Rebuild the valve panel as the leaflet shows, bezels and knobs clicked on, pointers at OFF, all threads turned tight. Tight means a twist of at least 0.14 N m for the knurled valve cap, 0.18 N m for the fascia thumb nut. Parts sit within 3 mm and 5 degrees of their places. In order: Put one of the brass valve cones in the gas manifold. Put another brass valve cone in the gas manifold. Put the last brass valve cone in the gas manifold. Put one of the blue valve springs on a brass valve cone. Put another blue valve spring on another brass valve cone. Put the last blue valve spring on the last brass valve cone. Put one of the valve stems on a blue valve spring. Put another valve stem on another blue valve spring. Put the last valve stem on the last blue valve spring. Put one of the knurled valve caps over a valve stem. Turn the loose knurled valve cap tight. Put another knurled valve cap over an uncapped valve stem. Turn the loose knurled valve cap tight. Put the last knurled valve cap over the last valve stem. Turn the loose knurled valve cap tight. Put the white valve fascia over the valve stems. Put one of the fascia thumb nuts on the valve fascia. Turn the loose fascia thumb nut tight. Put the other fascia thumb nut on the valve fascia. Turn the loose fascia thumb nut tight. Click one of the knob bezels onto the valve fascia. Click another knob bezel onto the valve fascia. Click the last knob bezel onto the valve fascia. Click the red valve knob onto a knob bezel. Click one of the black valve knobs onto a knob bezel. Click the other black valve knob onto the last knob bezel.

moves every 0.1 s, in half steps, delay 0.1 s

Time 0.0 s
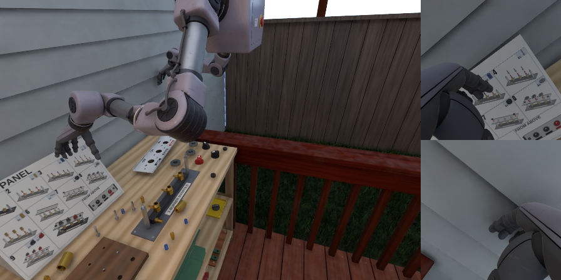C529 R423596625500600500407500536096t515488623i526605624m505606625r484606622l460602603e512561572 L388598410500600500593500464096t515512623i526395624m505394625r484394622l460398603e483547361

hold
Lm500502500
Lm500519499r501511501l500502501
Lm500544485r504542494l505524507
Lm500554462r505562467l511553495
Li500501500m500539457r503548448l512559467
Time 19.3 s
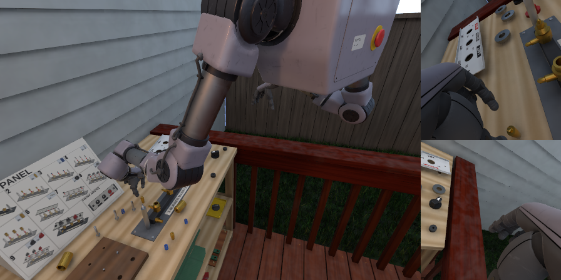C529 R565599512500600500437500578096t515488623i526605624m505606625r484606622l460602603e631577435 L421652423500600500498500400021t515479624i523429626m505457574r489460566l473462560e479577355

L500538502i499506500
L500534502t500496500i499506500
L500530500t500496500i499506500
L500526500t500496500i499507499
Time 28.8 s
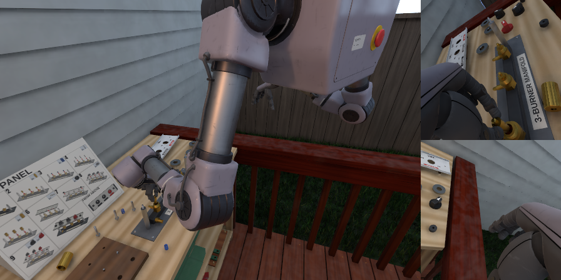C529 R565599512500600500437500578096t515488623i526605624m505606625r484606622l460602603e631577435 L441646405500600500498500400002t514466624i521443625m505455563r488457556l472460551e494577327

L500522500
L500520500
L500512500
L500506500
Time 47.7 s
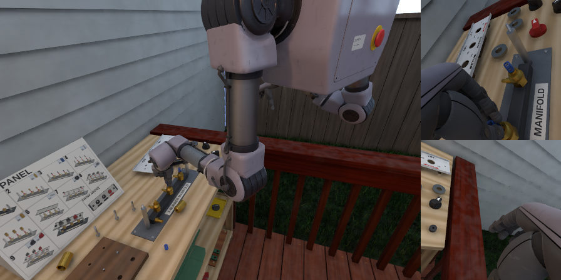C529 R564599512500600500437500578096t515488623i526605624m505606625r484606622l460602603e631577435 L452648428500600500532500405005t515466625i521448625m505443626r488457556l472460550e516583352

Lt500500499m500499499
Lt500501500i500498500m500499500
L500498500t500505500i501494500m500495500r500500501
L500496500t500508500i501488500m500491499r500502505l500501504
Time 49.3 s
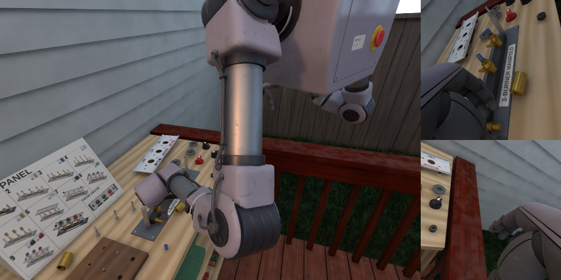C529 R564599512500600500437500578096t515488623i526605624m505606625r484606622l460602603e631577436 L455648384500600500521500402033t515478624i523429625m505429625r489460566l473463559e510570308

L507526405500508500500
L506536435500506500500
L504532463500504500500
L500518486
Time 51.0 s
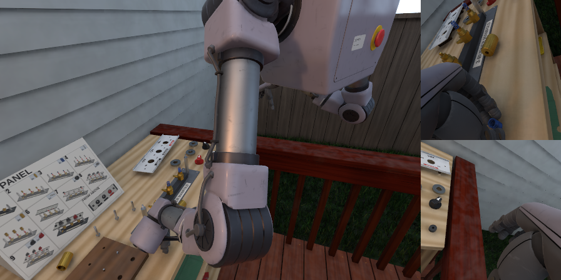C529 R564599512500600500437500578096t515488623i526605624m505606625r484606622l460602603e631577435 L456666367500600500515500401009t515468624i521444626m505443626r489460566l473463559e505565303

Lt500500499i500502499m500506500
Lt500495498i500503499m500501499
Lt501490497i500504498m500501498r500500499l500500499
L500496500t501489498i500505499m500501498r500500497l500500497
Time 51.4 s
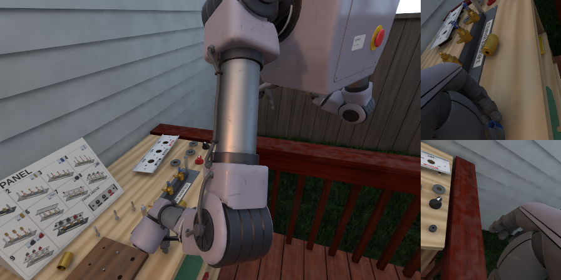C529 R564599512500600500437500578096t515488623i526605624m505606625r484606622l460602603e631577435 L456666367500600500516500401006t515467624i521447626m505446625r489460566l473463559e505565303

L500474500m500503498
L500446502t501492498m500504498r500500497l500500497
L497420508i500506498m500505498r500500497
L491410523l500500498
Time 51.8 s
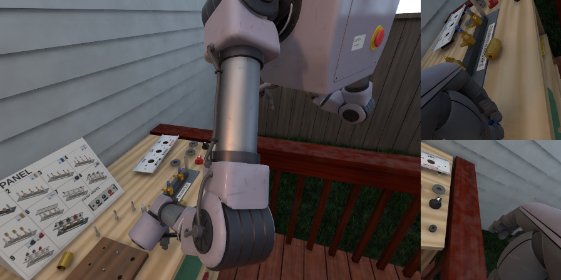C529 R565599512500600500437500578096t515488623i526605624m505606625r484606622l460602603e631577436 L456659367500600500516500401004t515465624i521447626m505445625r489460562l473462556e504560297

L480428553t501490497i499507497r500500497l500500498
L469454582t501489496l500499498
L464470603r500499497l500499498
L462474605m500505498l500499498
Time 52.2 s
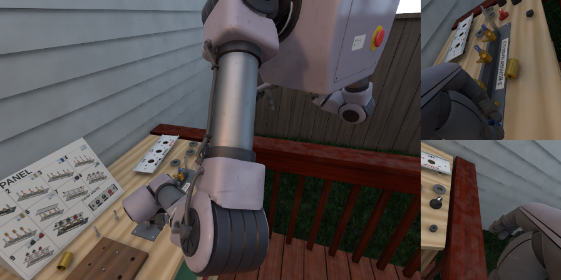C529 R565599512500600500437500578096t515488623i526605624m505606625r484606622l460602603e631577435 L452645379500600500515500401004t515465624i521447626m505445625r489460559l473462553e502564302

L462476601
L463480599r500499499l500499499
L471496578
L482514550
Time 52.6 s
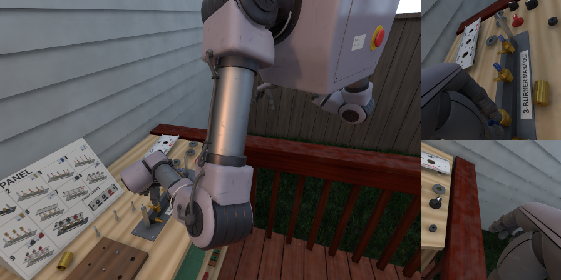C529 R564599512500600500437500578096t515488623i526605624m505606625r484606622l460602603e631577435 L444641400500600500516500401004t515465624i521447626m505445625r488458556l472461551e500575320

L493516523t500489497r500499499l500499499
hold
hold
hold
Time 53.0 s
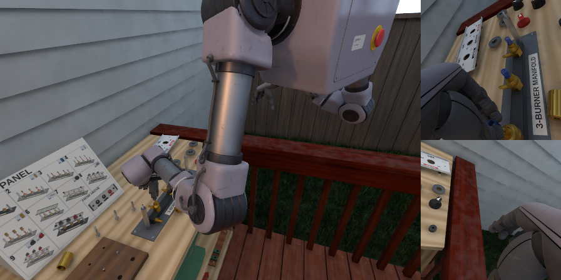C529 R565599512500600500437500578096t515488623i526605624m505606625r484606622l460602603e631577435 L443643404500600500515500401004t515465624i521447626m505445625r488457556l472460551e500577325

hold
hold
L500504500504502496500
L500510500507502493500
L498512498507500493500
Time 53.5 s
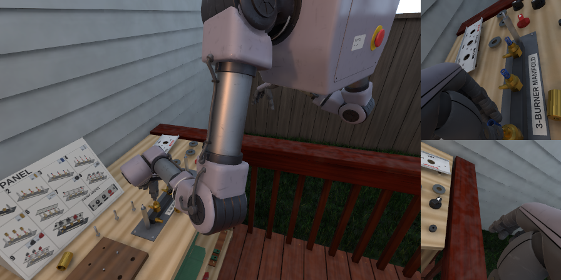C529 R565599512500600500437500578096t515488623i526605624m505606625r484606622l460602603e631577435 L443644404501600501515501401004t514465624i521448625m505445625r488457555l472460550e500577325

L498512498505498495500
L500512500
L500514500
L500512500
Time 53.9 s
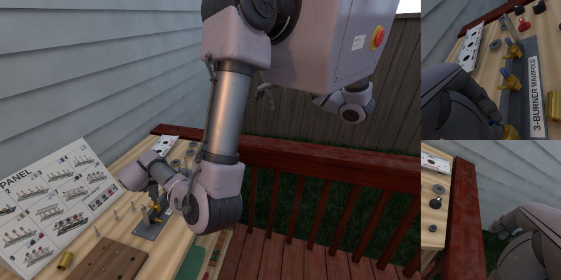C529 R564599512500600500437500578096t515488623i526605624m505606625r484606622l460602603e631577435 L443646404504600505516504401004t514465624i521448625m505445625r488457555l472460550e498576324

L500508500
hold
hold
L500500500
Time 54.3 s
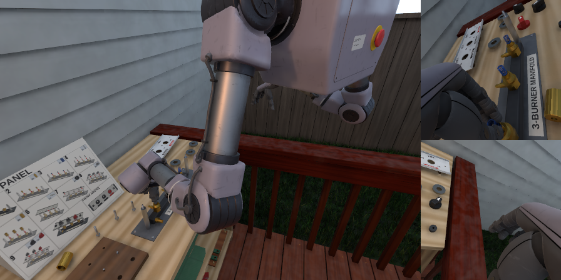C529 R565599512500600500437500578096t515488623i526605624m505606625r484606622l460602603e631577435 L443648404504600505516504401004t514465624i521448625m505445625r488457555l472460550e498577325

Lt502491497i500505498
Lt501497499i500502499m500502499
L500498500t500501500i500499500m500499500
hold
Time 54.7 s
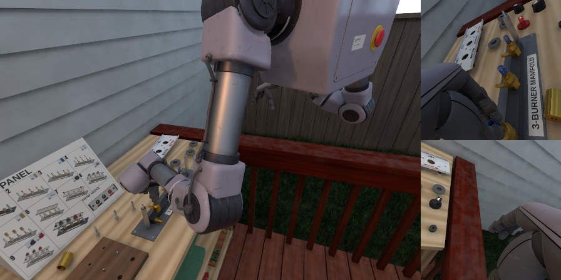C529 R564599512500600500437500578096t515488623i526605624m505606625r484606622l460602603e631577435 L443648404504600505516504401005t515466624i521447625m505445625r488457555l472460550e498577325

Li500499500m500499500
Lt500501500i500499500m500499500
Lt500503500i500497500m500497500
L500498500t500507500i501492500m500491500r500501503l500501502
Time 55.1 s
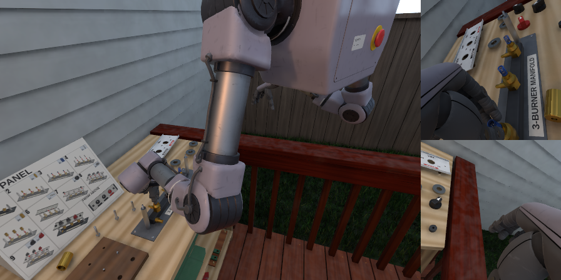C529 R565599512500600500437500578096t515488623i526605624m505606625r484606622l460602603e631577435 L443648404504600505516504401009t515468624i521445626m505443626r488457555l472460550e498577325

L498494500t500508500i501488500m500489500r500502506l500501504
L486482502t500507500i501489500m500491500r500503506l500501504
L468472506498500502500t500503500r500501506l500501505
L437472513r500500505l500501504
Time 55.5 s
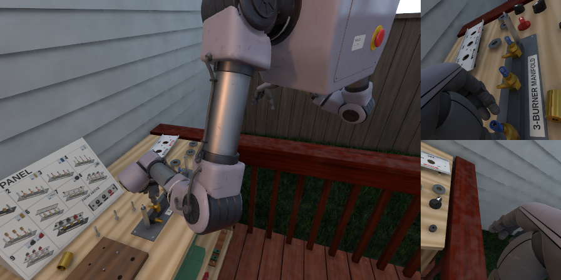C529 R565599512500600500437500578096t515488623i526605624m505606625r484606622l460602603e631577435 L441645405504600505516504401029t515476624i522433626m505432625r489460562l473461555e496576324

L410480519496500502500t500499500l500501504
L393490519496500504500
L393498519495500505500
L423520515
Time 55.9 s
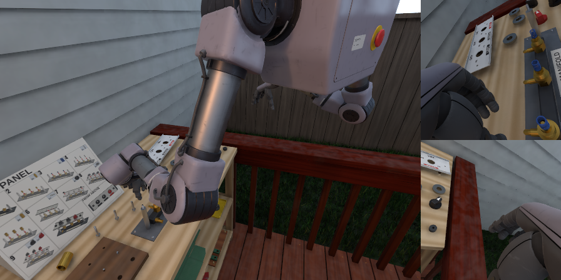C529 R564599512500600500437500578096t515488623i526605624m505606625r484606622l460602603e631577435 L423642408502600502515502401029t515476624i522431626m505431625r489460566l473462559e481575334

L459538509496500502500
L490536501
L500516500
hold
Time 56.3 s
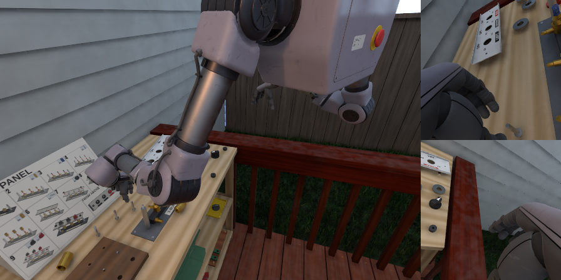C529 R565599512500600500437500578096t515488623i526605624m505606625r484606622l460602603e631577435 L415647409501600500515500401029t515475624i522431626m505431625r489460566l473462559e478575340

hold
L504518504t500499500i500502500m500502500
L505532507t500495500i499506500m500505500
L505538509m500505500
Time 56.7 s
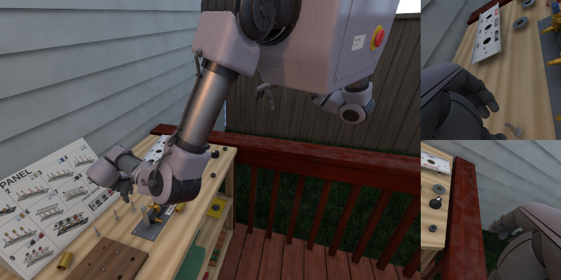C529 R564599512500600500437500578096t515488623i526605624m505606625r484606622l460602603e631577435 L415650410501600500515500401027t515475624i522432626m505432625r489460566l473462559e479575343

L501532506500500502500t500495500i499506500m500505500
L500530502t500496500i499506500m500505500
L502528500t500496500i499506500m500505500
L502518500t500496500i499507500m500506500
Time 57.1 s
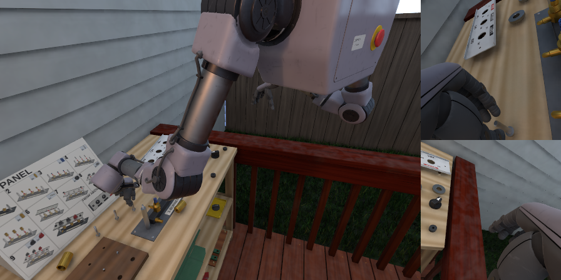C529 R565599512500600500437500578096t515488623i526605624m505606625r484606622l460602603e631577435 L415657411500600500515500401014t515469624i522441626m505439626r489460566l473462559e479576347

Lt500496500i499507500m500506500
Lt500496500i499506499m500506500
Lt500495500m500506500
Lt500495500
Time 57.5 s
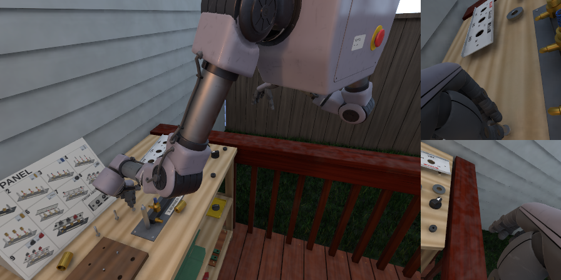C529 R564599512500600500437500578096t515488623i526605624m505606625r484606622l460602603e631577435 L416658411500600500515500401002t515464625i521449626m505446626r489460566l473462559e479576347

Lt501496498i500503499m500502498
Lt501494497i500504499m500503497r500500497l500500498
L500498502
L507482505t500494498i500504499m500504498r500500497l500500497
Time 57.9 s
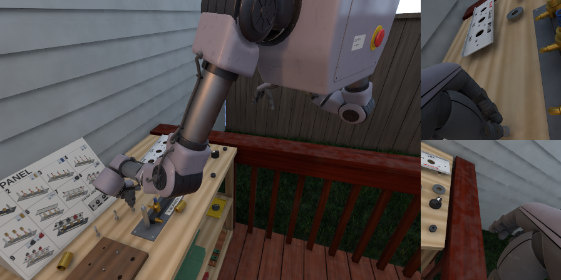C529 R565599512500600500437500578096t515488623i526605624m505606625r484606622l460602603e631577435 L416658411500600500515500401000t515463624i521450625m505447625r489460564l473462558e479576347

L519464510t500494499m500504499r500500497
L542454517502500500500
L564450529504500500500r500499498l500499498
L577446535
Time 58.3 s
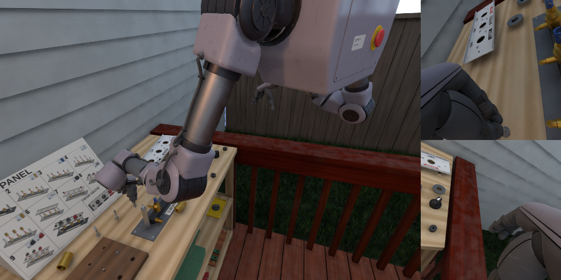C529 R564599512500600500437500578096t515488623i526605624m505606625r484606622l460602603e631577436 L421651413500600501515501401000t515463624i521451625m505447626r489460561l473462556e486578342

L577446535502500500500
L577444535504500500500
L577446535
L576448533504500500500
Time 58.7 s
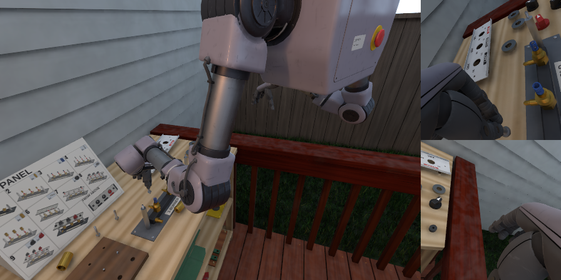C529 R565599512500600500437500578096t515488623i526605624m505606625r484606622l460602603e631577435 L437639421500600503516503401000t515462624i521451625m505447626r488459560l473461554e499581341

L570452532
L557474525
L536500516502502500500
L517508508
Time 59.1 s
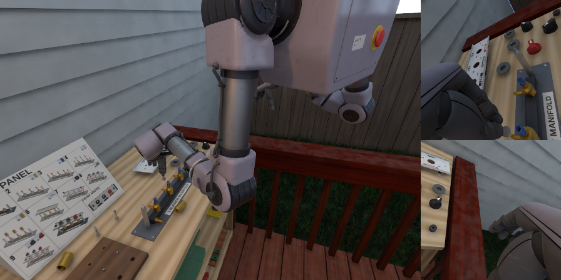C529 R565599512500600500437500578096t515488623i526605624m505606625r484606622l460602603e631577435 L450632427499600505516505401000t515462624i521451625m505447626r488459560l473461554e511583345

hold
hold
hold
L500502500
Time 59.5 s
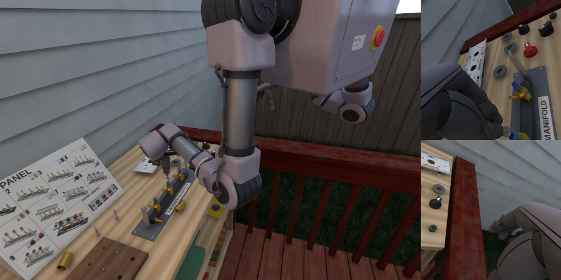C529 R564599512500600500437500578096t515488623i526605624m505606625r484606622l460602603e631577435 L452633427499600505515506401000t515462624i521451625m505447626r488459560l473461554e512583345

L500506500
L498508502
L498510502
L498512502t499494498i500502499m500505497r500500499l500500499
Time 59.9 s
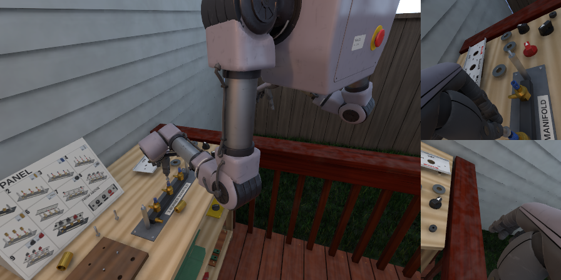C529 R565599512500600500437500578096t515488623i526605624m505606625r484606622l460602603e631577435 L451634427499600505515506401000t515462624i521451625m505447626r488459560l473461554e512583345

L500514500
L500512500
L500512500
hold
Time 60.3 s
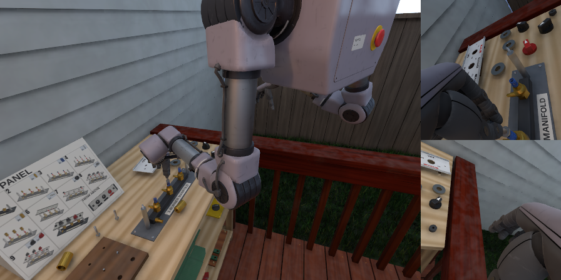C529 R565599512500600500437500578096t515488623i526605624m505606625r484606622l460602603e631577435 L451637428499600506515506401000t515462624i521451625m505447625r488459559l473461553e511583346

L500504500
hold
hold
Lm500504498
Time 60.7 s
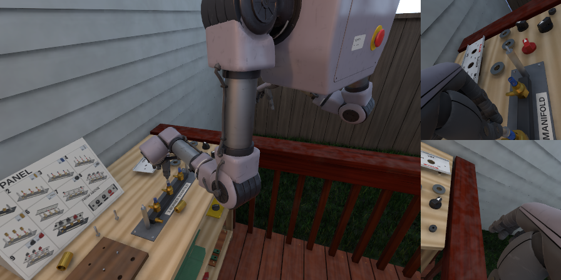C529 R564599512500600500437500578096t515488623i526605624m505606625r484606622l460602603e631577435 L451637428499600506515506401000t515462624i521451625m505447625r488459559l473461553e511583346

Lt500497499i500501500m500502499
L500498500t500501500i500499500m500501500
Lm500499500
hold
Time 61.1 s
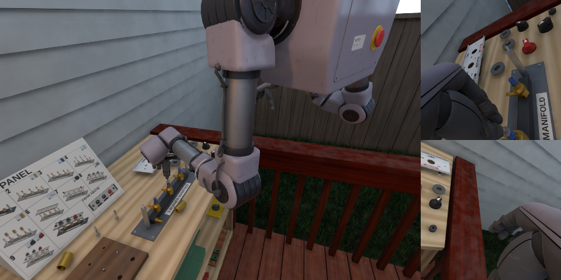C529 R565599512500600500437500578096t515488623i526605624m505606625r484606622l460602603e631577435 L451637428499600506515506401001t515464624i521450625m505446626r488459559l473461553e511583346

Lt500501500i500498500m500499500
Lt500502500i500498500m500499500
L500498500t500505500i501493500m500494499r500500501l500500501
L500490500t500508500i501487500m500490499r500501504l500501503
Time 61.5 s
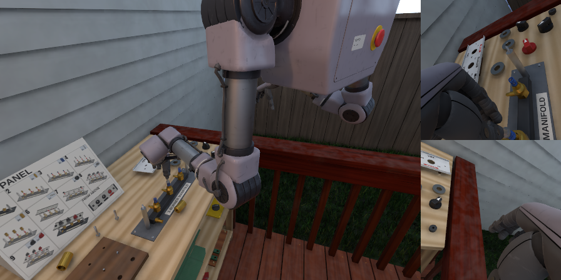C529 R565599512500600500437500578096t515488623i526605624m505606625r484606622l460602603e631577435 L451637428499600506515506401004t515465624i521448625m505445626r488459559l473461553e511583346

L500470498t500510500i501486500m500489500r500501505l500501504
L493456495t500508500i501489500m500491500r500501505l500501504
L461472480498500500500t500504500l500500503
L429498462t500501500l500500502
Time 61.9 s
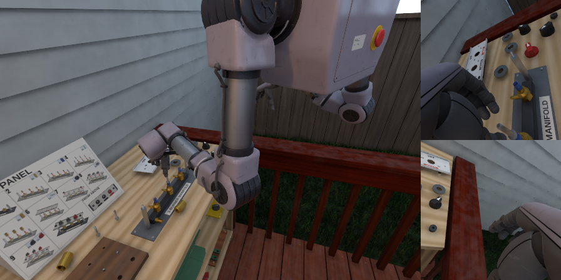C529 R565599512500600500437500578096t515488623i526605624m505606625r484606622l460602603e631577435 L449631426499600505515505401029t515476624i522432625m505432625r489460565l473462558e508583344

L407518449498500498500t500499500r500500501
L409524446498498498500
L407528447
L409526448498500500500
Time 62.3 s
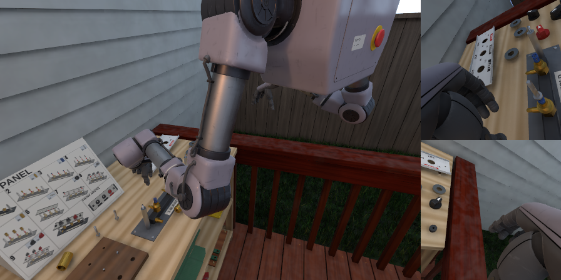C529 R564599512500600500437500578096t515488623i526605624m505606625r484606622l460602603e631577436 L430635416500600503516503401029t515475624i522432625m505431625r489460566l473462559e490578334

L407528447496500500500
L405528447
L410528450498500500500
L414528450498500500500
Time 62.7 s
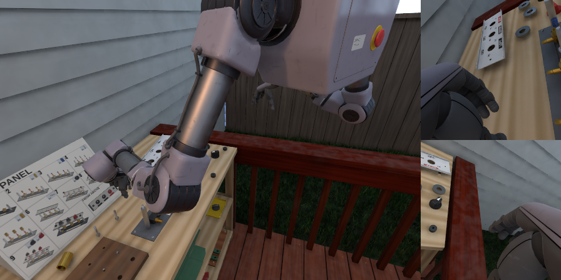C529 R565599512500600500437500578096t515488623i526605624m505606625r484606622l460602603e631577435 L411641405501600502515501401029t515475624i522432625m505431625r489460566l473462559e475572334

L435532463
L461538476498500500500
L485526492
L496510498
